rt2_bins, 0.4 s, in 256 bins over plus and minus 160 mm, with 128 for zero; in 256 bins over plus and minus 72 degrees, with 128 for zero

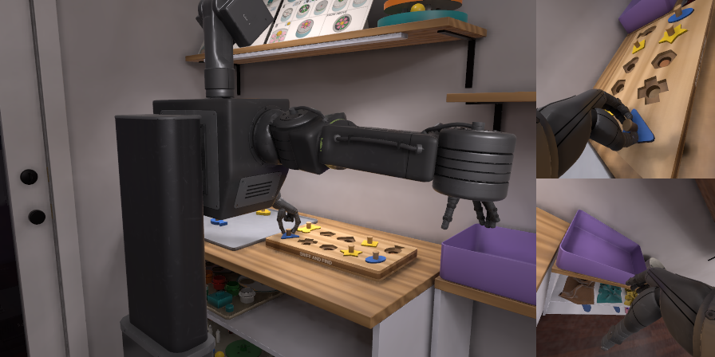R 402 -399 218, 0 1 -100, 85 -52 0, 81, tips 13 -10 103, 18 89 104, 3 90 105, -11 90 102, -24 88 86. L 490 199 56, 0 0 -100, -85 53 0, 20, tips 13 -23 104, 20 -56 105, 5 -56 105, -8 -34 54, -18 -34 48. Base. Camera -526 -718 480, 70 69 -18, 70 -71 -1

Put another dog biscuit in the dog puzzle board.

0 128 128 128 128 128 128 0 128 128 128 128 128 128 128 128 128 128 128 128 128 128 128 128 128 149 128 128 128 192 128 128 128 128 128 128 128 128 128 127 128 129 128 128 129 128 128 128
